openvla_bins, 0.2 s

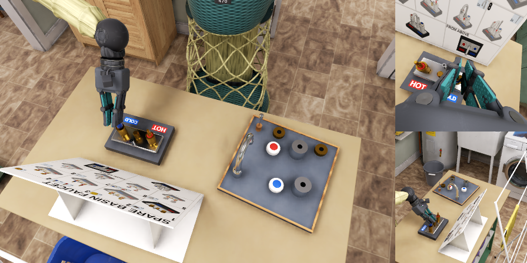R -245 -37 845, -9 93 35, -97 -15 17, 11. Camera 834, -7 -49 -87

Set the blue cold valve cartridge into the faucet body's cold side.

128 130 132 128 128 128 20
